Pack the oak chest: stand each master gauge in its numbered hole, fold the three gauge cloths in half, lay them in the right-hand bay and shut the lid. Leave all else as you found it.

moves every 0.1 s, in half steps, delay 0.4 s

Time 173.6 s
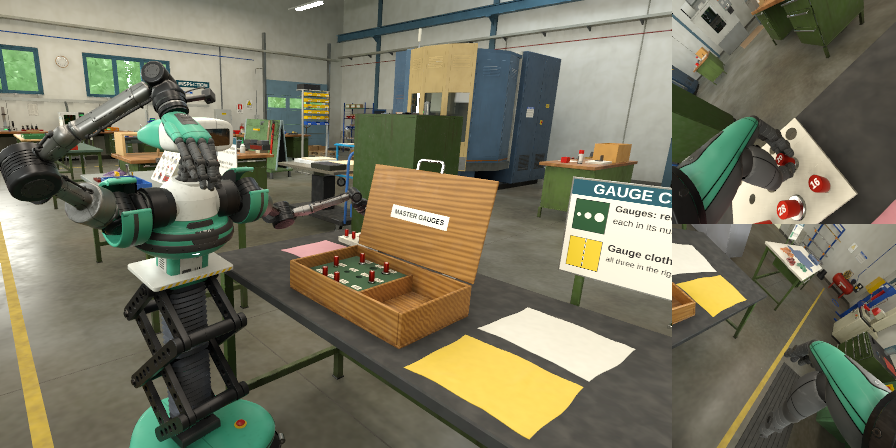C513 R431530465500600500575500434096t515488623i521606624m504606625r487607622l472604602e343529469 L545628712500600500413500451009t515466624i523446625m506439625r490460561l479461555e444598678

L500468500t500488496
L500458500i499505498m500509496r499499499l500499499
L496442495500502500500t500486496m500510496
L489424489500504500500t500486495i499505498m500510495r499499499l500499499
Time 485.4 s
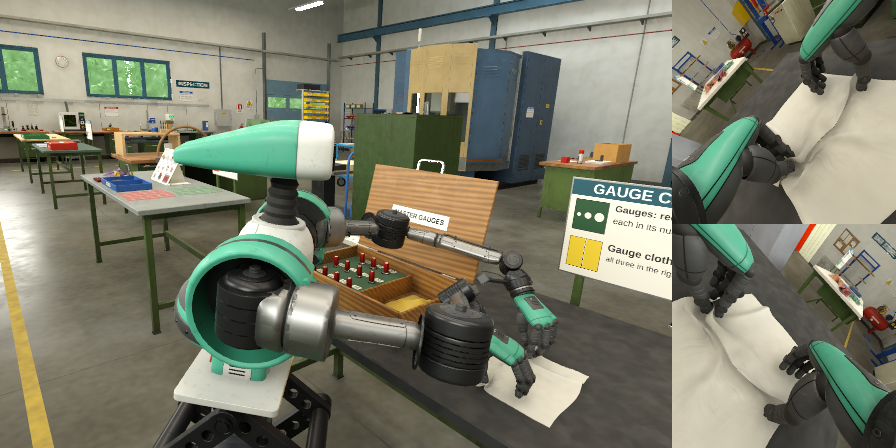C513 R597636454506600498589493455056t518506624i521577625m504577625r487578622l473580610e545573386 L623635484503600492468509594000t515464626i523449626m504451627r487453622l472451610e540573539

Rt495526497
Rt495526497
Rt496523496
Rt497519497
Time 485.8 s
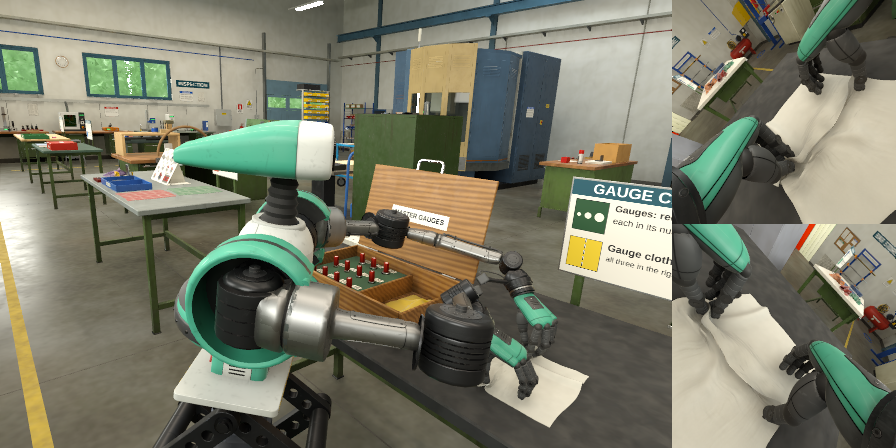C513 R597636453506600498589494455057t518505625i521577625m504577625r487578622l473580610e545573386 L623635484503600492468509594000t515464626i523449626m504451627r487453622l472451610e540573539

R505512491
Rt499510498
Rt500507499
Rt500505499
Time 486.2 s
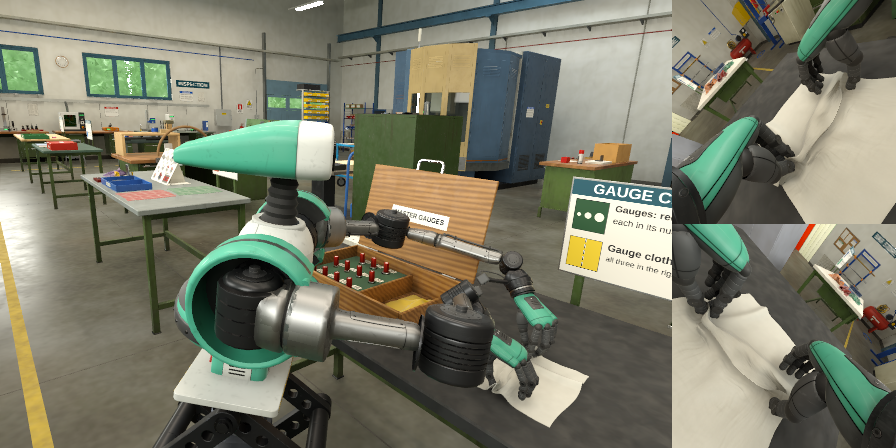C513 R598636452506600498589493455045t514518624i521577625m504577625r487578622l473580610e545573386 L623635484503600492468509594000t515464626i523449626m504451627r487453622l472451610e540573539

Rt501502500i500497500m500497500r500497500l500499500
R502510496t502498501i500495500m500495500r500495500l500497500
R500510500t502497501i500495500m500495500r500495500
R497510502t501496501i500495500m500495500r500495500l500496500
R495510504i500495500m500495500r500495500l500496500
R494510505i500495500m500495500r500495500l500496500
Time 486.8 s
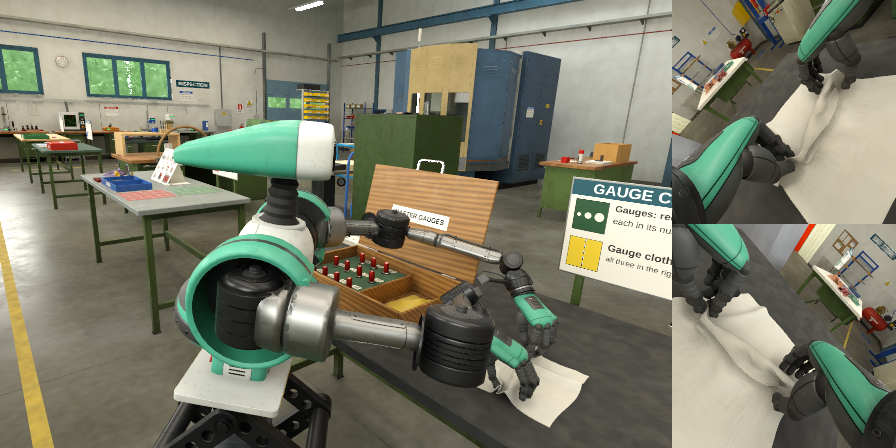C513 R598637452507600497589493455037t513525623i521577625m504577625r487578622l473580610e545573386 L623635484503600492468509594000t515464626i523449626m504451627r487453622l472451610e540573539

R495510506i500495500m500495500r500495500l500496500
R495510506i500495500m500495500r500495500l500496500
R495508506i500495500m500495500r500495500l500495500
Ri500495500m500495500r500495500l500495500
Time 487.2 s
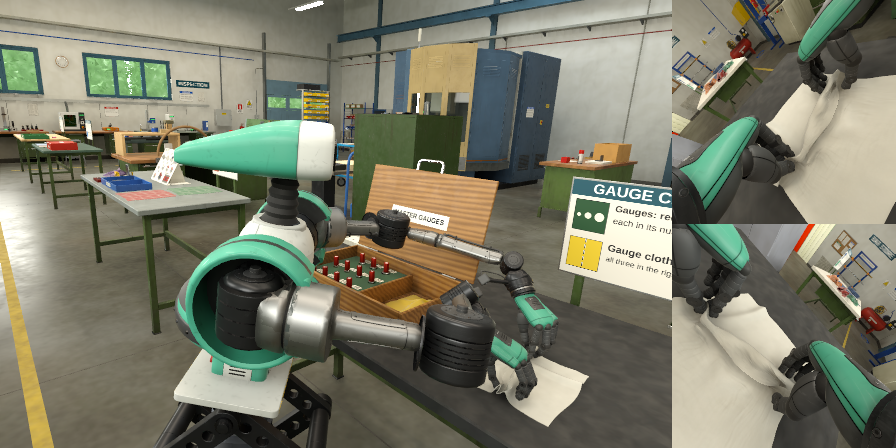C513 R598637452507600497589492455030t513525623i521569625m504570625r487570622l472575609e545573386 L623635484503600492468509594000t515464626i523449626m504451627r487453622l472451610e540573539

Ri500495500m500495500r500495500l500495500
R495506504i500494500m500495500r500495500l500494500
Ri500494500m500495500r500495500l500494500
Ri500493500m500495500r500495500l500494500
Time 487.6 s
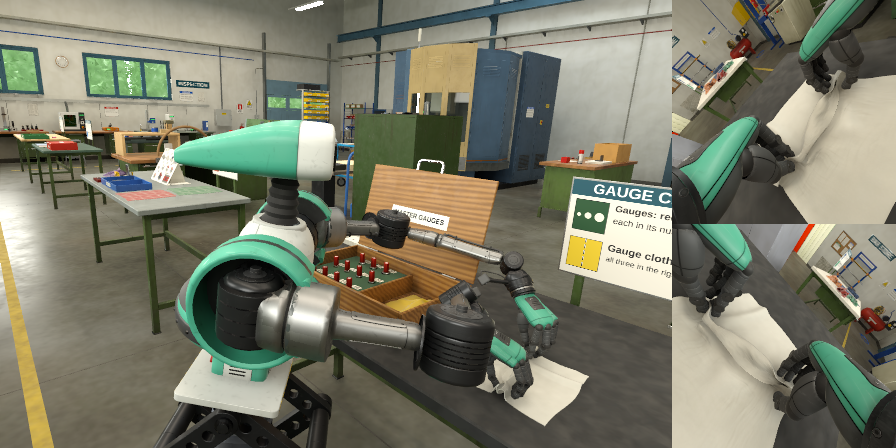C513 R597637453507600496589492455021t512527623i521563625m504563625r487564622l472569610e545573387 L623635484503600492468509594000t515464626i523449626m504451627r487453622l472451610e540573539

Ri500493500m500494500r500495500l500494500
Ri500492499m500494500r500495500l500494500
Ri500492498m500493499r500494500l500494500
Rt502503500m500496498r500494500l501492500
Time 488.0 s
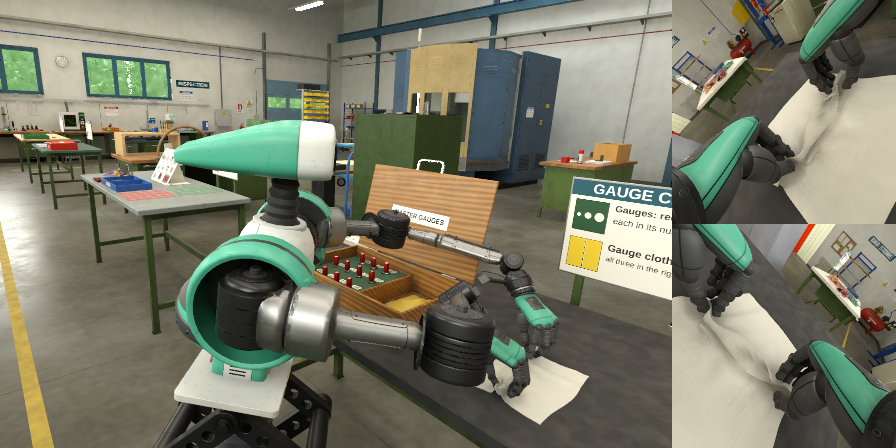C513 R597637453507600496589492455015t512528623i521558626m504557626r487558622l472562610e545573387 L623635484503600492468509594000t515464626i523449626m504451627r487453622l472451610e540573539

R494508505t503516497i499491496m501493496
Rt504526493i498487494m501491495
Rt505527491i498486493m501492496 Li496519491
Rm500491496
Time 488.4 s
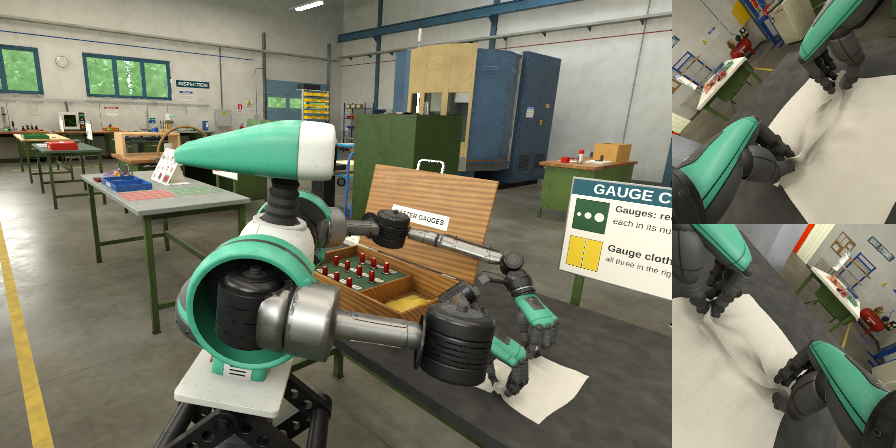C513 R597637453508600496589491455012t513525623i521550625m504554627r487551622l472555610e545573387 L623635484503600492468509594000t515464626i523449626m504451627r487453622l472451610e540573539

Rt504524491i496485493m500490496
Rt504524491
Rt504526491m502489496
Rt504527490
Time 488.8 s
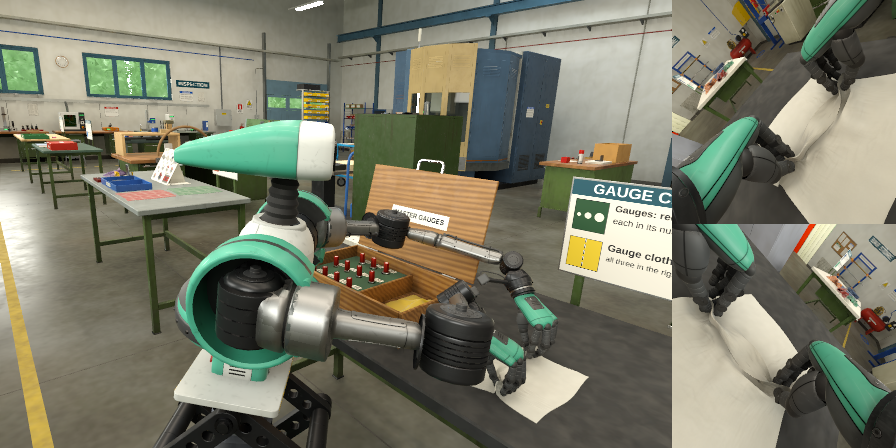C513 R597637453508600496589492455001t514533623i522547625m504551625r487547622l473549610e545573387 L623635484503600492468509594000t515464626i523449626m504451627r487453622l472451610e540573539

hold
hold
R499502498 L500496500
R499496498 L500492500
R499488498 L500484500
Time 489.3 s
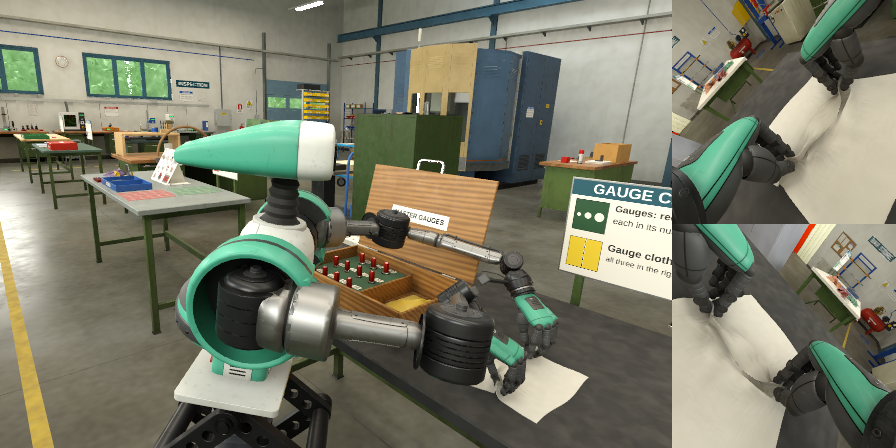C513 R597637453508600496589491455000t514533623i522547625m503549626r487547622l473548610e545573387 L623635484503600492468509594000t515463626i523449626m504450627r487453622l472451610e540573539

R499478498 L500480500
R500472500 L500478500
R500470500 L498478501
R498472501 L498478501
R497472500 L500478500
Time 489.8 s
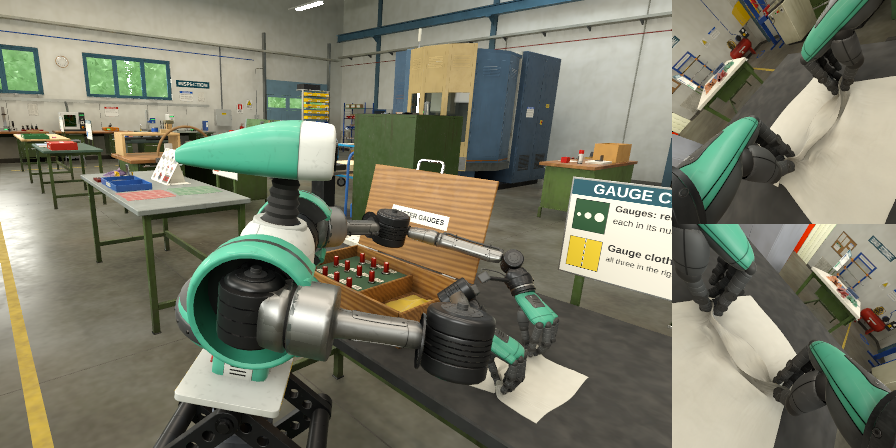C513 R597635453507600496589492455000t514533623i522547625m503549627r487547622l473548610e545573387 L623633484502600492468509594000t515463626i523449626m504450627r487453622l472451610e540572539

R499472498 L500478500
R502474499 L499478498
R500480500 L499482498
R500484500 L500488500
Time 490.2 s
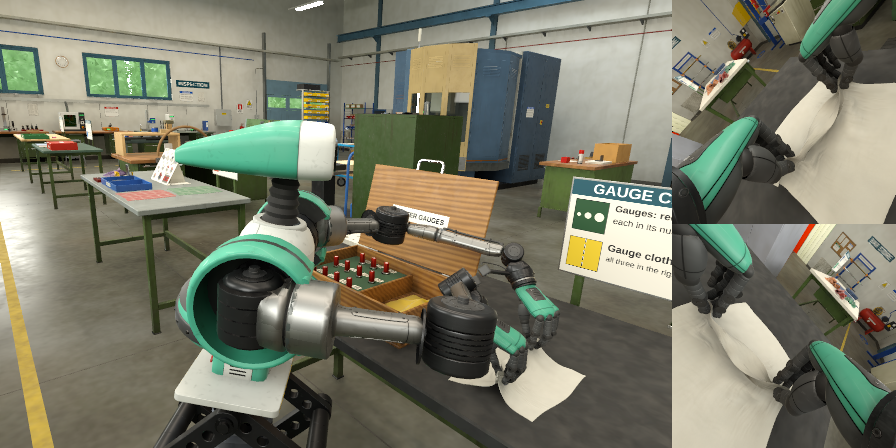C513 R597629453507600496589492455000t514533623i522547625m503549627r487547622l473548610e545570386 L623628484503600492468509594000t515463626i523449626m504450627r487453622l472451610e540570540

L500494500
R500496500
hold
hold
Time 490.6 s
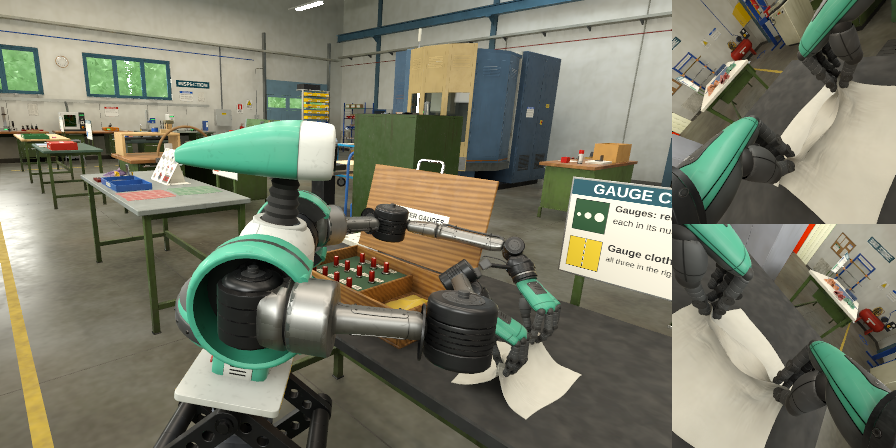C513 R596625453507600496589492455000t514533623i522547625m503549627r487547622l473548610e545568386 L623624484503600492468509594000t515463626i523449626m504450627r487453622l472451610e540569541

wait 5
R498494501 L500494500
R496486501501500502500e501502502 L500486500503500500500
R492474503501500504500 L503472500504502499500e500478497
R491466505501498504500 L502464499507502499500
R491456507501498504500 L502458499507502499500
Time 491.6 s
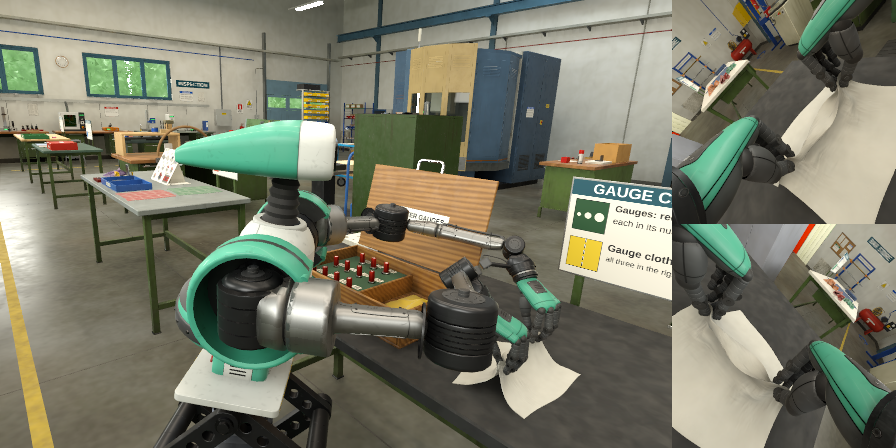C513 R597624453507600496589492455000t514533623i522547625m503549627r487547622l473548610e545567386 L623624484502600492468509594000t515463626i523449626m504450627r487453622l472451610e540568541

R488456507502500506500 L502458499507502499500
R489456509504500505500 L503456500507502499500
R490456510504498505500 L504456502509502498500
R490456510501498504500 L501456504509502498500
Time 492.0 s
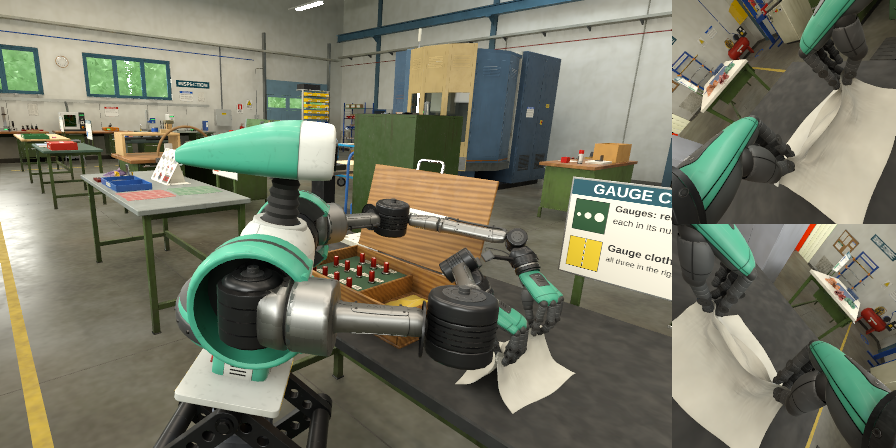C513 R595618454505600497589494455000t514533624i523547625m503549627r487547622l473548610e545566386 L624618484503600495469505595000t515463626i523449626m504450627r487453622l472451610e540565540

R491456515501498504500 L499454508508502497500
R490452520501496504500t504527489 L495450516506500498500
R488448527501494502500 L495446526506500495500e491470512
R488444530501492502500e496454521 L493444533506500495500e484468518
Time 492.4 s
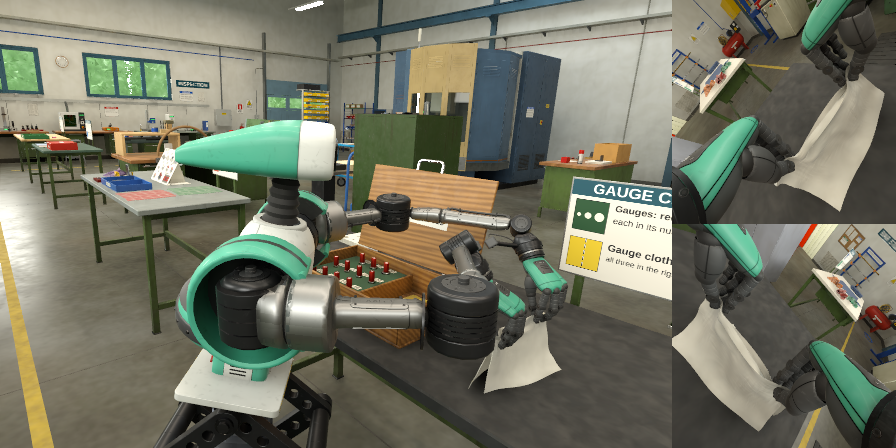C513 R593611456502600499590498456000t514533624i523547625m503549627r487547622l473548610e545562386 L624611484503600500470501595000t515463626i523449626m504450627r487453622l472451610e541561539

R487444533500492500500 L489442539507500492500e480468523
R489442534500492500500 L488442540505500494500
R487444535500492500500e492462529 L489442541505502494500
R489446534498492501500e489458529 L489446541506502495500
